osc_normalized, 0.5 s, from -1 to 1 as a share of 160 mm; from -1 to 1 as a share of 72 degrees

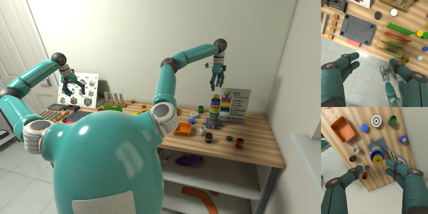R 374 -608 289, -1 -1 -100, 62 -78 0, 52, tips 0 -35 146, 12 34 147, -12 34 147. L 546 244 283, 25 -5 -97, -16 -99 1, 70, tips 0 44 145, 12 -43 146, -12 -43 146. Base. Camera -528 -148 708, 87 -11 -49, -16 -99 -6

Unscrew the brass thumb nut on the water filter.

[0.011, -0.055, -0.034, -0.002, -0.001, -0.110, 0.17, 0.000, 0.000, 0.000, 0.000, 0.000, 0.000, 0.000, 0.000, 0.000, 0.000, 0.000, 0.000, 0.000, 0.000, 0.000, -0.11, 0.000, 0.000, 0.000, 0.000, 0.000, 0.000, 0.000, 0.000, 0.000, 0.000, 0.000, 0.000]
